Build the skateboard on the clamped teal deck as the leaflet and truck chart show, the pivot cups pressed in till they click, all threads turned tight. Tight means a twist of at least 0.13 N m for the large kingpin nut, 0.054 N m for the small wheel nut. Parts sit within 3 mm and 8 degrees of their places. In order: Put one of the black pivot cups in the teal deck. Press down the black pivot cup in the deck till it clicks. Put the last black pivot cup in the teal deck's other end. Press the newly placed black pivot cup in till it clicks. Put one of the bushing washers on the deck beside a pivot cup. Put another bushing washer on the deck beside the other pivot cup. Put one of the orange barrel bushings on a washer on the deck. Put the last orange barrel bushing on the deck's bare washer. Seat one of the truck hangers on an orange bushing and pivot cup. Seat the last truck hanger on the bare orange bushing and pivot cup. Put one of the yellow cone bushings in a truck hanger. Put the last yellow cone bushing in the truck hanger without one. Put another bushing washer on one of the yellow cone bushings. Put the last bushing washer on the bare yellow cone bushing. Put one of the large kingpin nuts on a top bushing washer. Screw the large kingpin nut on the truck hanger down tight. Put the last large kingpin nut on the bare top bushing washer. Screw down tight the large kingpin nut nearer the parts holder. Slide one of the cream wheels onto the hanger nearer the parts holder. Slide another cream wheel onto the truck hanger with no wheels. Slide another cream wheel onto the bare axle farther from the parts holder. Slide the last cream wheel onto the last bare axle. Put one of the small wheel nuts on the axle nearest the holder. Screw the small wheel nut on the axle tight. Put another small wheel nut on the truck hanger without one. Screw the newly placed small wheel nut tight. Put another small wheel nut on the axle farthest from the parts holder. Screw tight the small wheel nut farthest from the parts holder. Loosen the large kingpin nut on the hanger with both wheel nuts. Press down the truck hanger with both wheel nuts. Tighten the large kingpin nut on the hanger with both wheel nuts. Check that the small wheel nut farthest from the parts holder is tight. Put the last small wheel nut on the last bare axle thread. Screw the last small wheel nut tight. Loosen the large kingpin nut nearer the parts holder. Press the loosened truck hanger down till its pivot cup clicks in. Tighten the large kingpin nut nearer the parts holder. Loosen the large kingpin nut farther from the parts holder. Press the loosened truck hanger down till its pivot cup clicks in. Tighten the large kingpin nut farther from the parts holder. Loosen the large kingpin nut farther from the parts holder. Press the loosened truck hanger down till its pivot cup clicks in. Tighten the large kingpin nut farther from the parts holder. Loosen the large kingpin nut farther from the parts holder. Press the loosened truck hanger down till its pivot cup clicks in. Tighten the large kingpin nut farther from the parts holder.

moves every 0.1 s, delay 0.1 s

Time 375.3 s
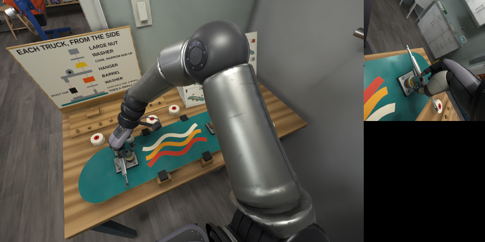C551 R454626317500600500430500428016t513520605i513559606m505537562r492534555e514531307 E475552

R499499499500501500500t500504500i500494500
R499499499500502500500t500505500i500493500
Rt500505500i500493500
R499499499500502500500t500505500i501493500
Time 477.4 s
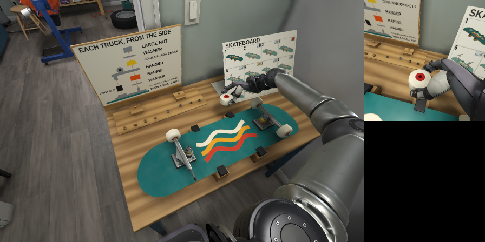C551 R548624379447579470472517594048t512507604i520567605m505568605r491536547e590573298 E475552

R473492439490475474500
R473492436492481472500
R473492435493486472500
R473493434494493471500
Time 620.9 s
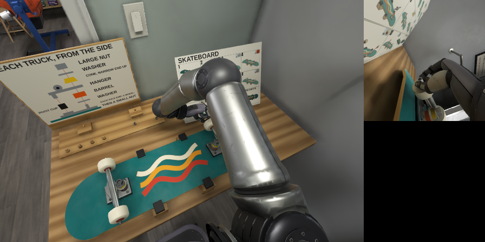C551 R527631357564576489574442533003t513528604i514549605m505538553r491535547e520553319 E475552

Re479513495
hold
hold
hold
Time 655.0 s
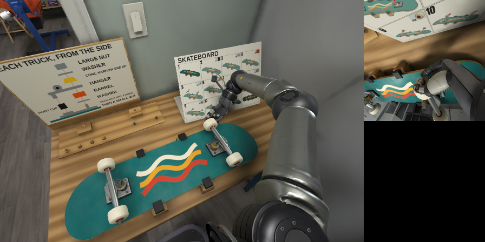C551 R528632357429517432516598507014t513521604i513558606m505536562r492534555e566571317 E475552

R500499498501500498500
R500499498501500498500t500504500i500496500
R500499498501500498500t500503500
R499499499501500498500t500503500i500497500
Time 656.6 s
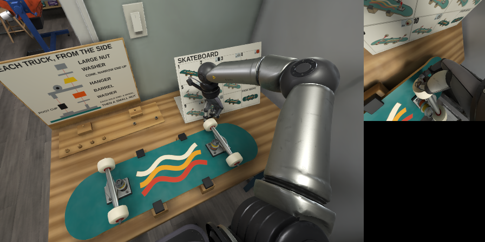C551 R527631357476584452582544536002t512528604i514548605m505537557r492534551e559548315 E475552

R492498496519500456500i501489496m500500497r500500498
R492499496519499456500
R493500496518499456500
R493501496518500457500m500501499r500501498
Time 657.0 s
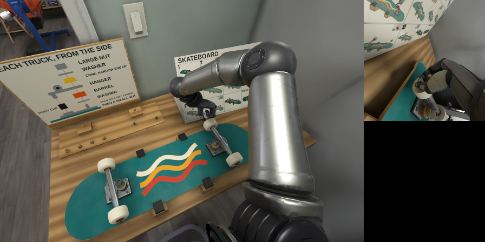C551 R527631357522593472591491540003t512528604i513548605m506537554r492534549e537544318 E475552

R493502496518500457500
R494503496518500459500e431542493
R495502497513499471500e448533492
R496501498507499484500i502490496m500500499r499501499
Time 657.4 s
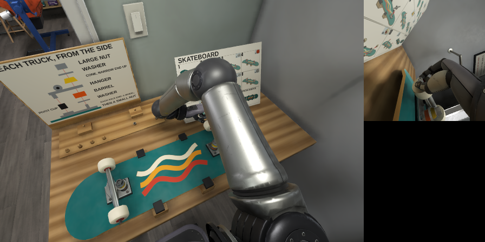C551 R527631356565575490574441532003t512528604i513548605m506537553r492535547e514554318 E475552

hold
hold
hold
R499499499500500502500t501507498i501491497
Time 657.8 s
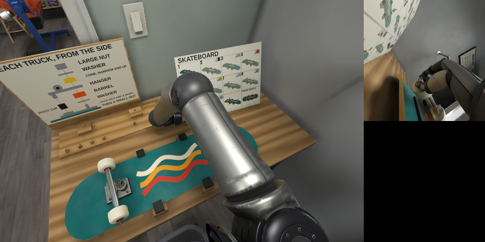C551 R526631356575566495564429529003t512528604i514549605m506538552r491536547e506559316 E475552

R499499499499500503500t500502499i500497499
R500498500497500507500t500499500i500501500
R501498500494500513500t500498500i500502500
R503496501488500528500t500496500i500503500
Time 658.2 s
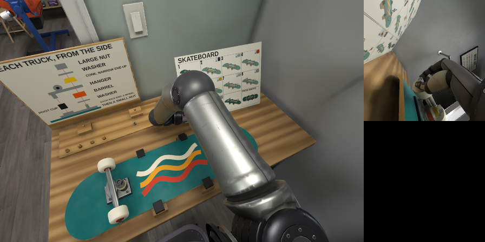C551 R526631356573568494567432530004t512528604i513550605m506537552r491536547e507557316 E475552

R505496502482501542500t500495500i500504500
R507496502478501553500t501494500i500506500m500498503r500499504
R508497502476500557500t500496500m500499506r501498506
R507498502476500558500m500500505r501499507
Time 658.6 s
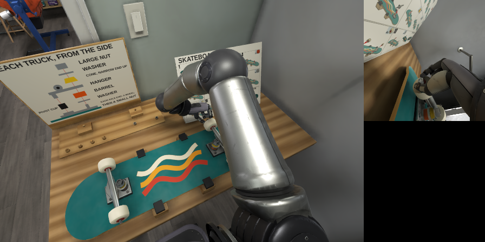C551 R527631357541589479587469538011t512523604i513555605m506537553r491535547e524545318 E475552

R507499503476500558500t500499500m500500505
R506501503476500558500m500500505r500500503
R507503503476500559500i499500500r500500502
R506505502476501559500m500500502
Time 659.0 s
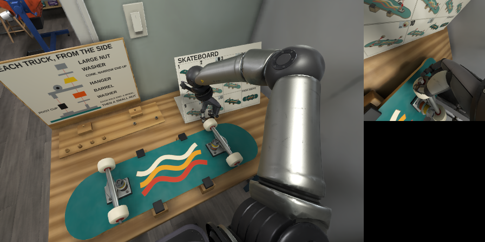C551 R527631357480586452584540536014t512521604i513558605m506536560r492534554e555546316 E475552

R506506502476501558500m500501501
R505507502476501558500
R503507501478501555500
R502505500485501541500
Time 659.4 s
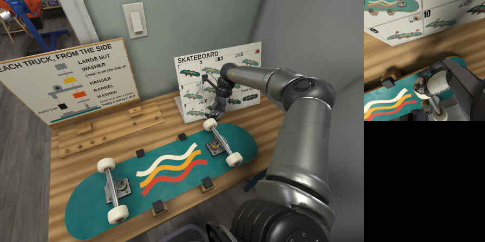C551 R527632357436539434540590516015t512520604i512558605m506537562r492534555e567563316 E475552

hold
hold
R499499498
hold
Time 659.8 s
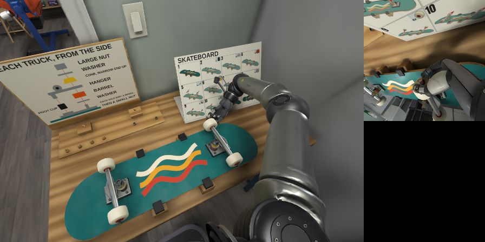C551 R528632357427506431506600503015t512520604i512558605m506537562r492534555e565575317 E475552

hold
Rt500504500i500494500
R499500498500499499500
R499500498500499498500t500504500i501494500
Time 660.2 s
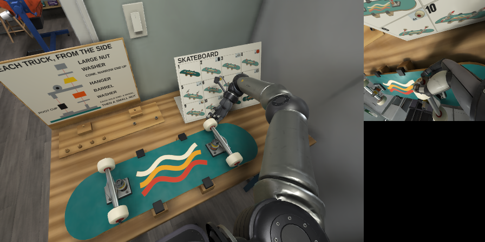C551 R528632357427505431505600502012t512522604i512556606m506537562r492534555e564575317 E475552

R499499498t500504500i501494500
R499499499501500498500i501494500e504502498
R500498499501500498500t500504500i501494500
R500499499501500498500t500502500i500496500
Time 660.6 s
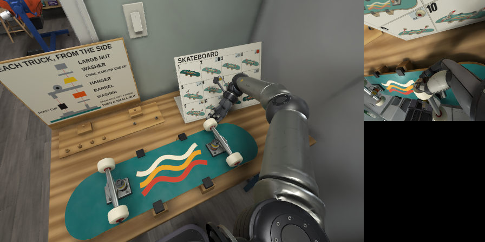C551 R528632357428507431507600503005t512526604i513549606m506537562r492534555e565575317 E475552

R500498499502500496500t501504499i501495498
R499496499506500486500t501508497i501491496m500500498r500500498
R499494498511500474500t501511496i502488495m500500497
R498492498516500464500r500500497e516466490
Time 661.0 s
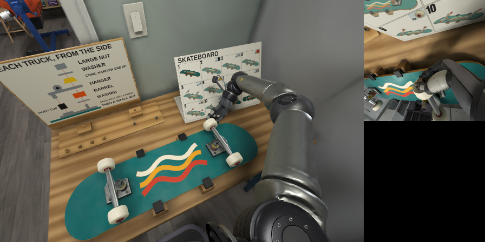C551 R528632357429516431516598506003t513527604i513548606m506537561r492534554e566573316 E475552

R497492498519500458500i502488496m500500497e509464492
R496492498520500456500m500500497r500500498e498462495
R495493497520500455500r500500498
R495493497520500454500m500500497r500500498
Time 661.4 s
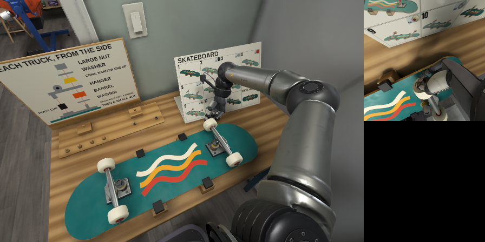C551 R527632357447559439558577525003t512528604i513548606m506537558r492534552e570562314 E475552

R494494496520500454500
R493495496520500453500m500500498r500500498
R493496496520500454500m500500498r500500498
R493497496520500453500
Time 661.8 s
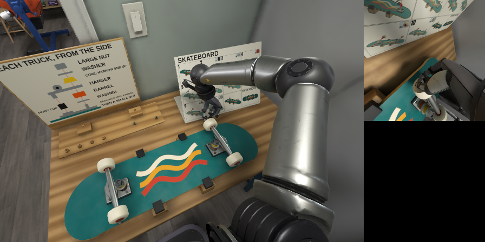C551 R527631357487589457587531538003t512528603i513548606m506537555r492534550e559550316 E475552

R493498496520499453500
R492500496519499453500m500501498r500501499
R492501495519500454500
R492502495519500454500e416528498
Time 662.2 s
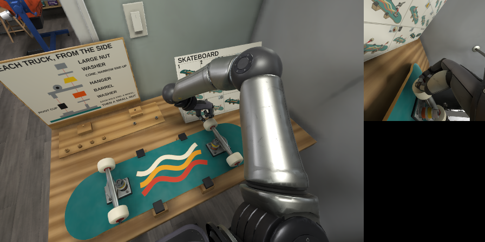C551 R527631357537590478588473539003t512527604i513548606m506538553r492535548e536547319 E475552

R493503496519500457500e415534490
R494502497514499469500i502488495r499501499e435528488
hold
hold
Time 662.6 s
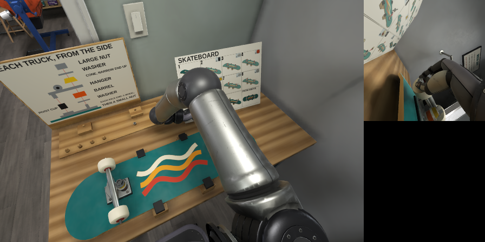C551 R527631357573568494566431529003t512528603i513549606m506538552r492536547e511557318 E475552

hold
hold
R499499499499500501500t502507499i502490497
R499499499499500503500t501502500i501497499
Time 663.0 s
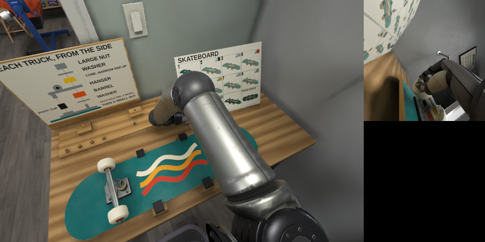C551 R526631357575566495565429529003t512528603i513548606m506538552r491536547e507558317 E475552

R499498499497500507500t500499500i500501500
R501498500494500513500t500498500i500502500
R503497501488501527500t500496500i499502500
R506496502482501541500t500495500i499503500
